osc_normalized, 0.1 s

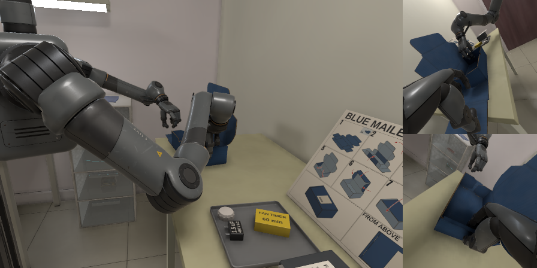R 555 -28 49, -3 -7 -100, 39 92 -8, 6, tips 17 34 123, 24 54 124, 6 59 123, -13 42 57. L 561 297 52, 6 -26 -96, -22 94 -26, 29, tips 17 -15 108, 27 -78 109, 6 -44 75, -13 -41 66. Base. Camera 74 -711 407, 52 79 -32, 84 -53 4

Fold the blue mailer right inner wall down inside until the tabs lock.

[0.016, -0.006, 0.000, 0.000, 0.001, 0.030, 1.00, 0.000, 0.000, 0.000, 0.000, 0.000, 0.000, 0.000, 0.007, 0.000, 0.000, 0.000, 0.000, 0.004, 0.041, -0.048, 0.045, 0.008, -0.007, 0.39, 0.000, 0.000, 0.000, 0.000, 0.000, 0.000, 0.000, 0.000, 0.000, 0.000, 0.000, 0.000, 0.000, 0.000, 0.000]
